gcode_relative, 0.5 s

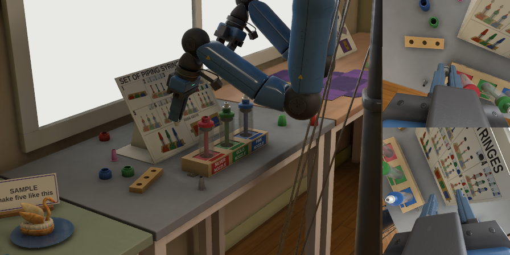R 405 -222 1112, 39 30 -87, 79 -60 15, 40. L 448 150 1040, 31 -6 -95, -22 -98 -1, 11. Base. Camera -10 1684 1554, 25 -91 -33, -97 -25 -3

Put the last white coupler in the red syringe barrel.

T1 G91 G1 X115.5 Y-65.9 Z38.2 A5.4 B-1.4 C-8.3 S39.8
T2 G91 G1 X-60.3 Y-58.0 Z16.3 A0.1 B0.0 C-2.8 S0.0
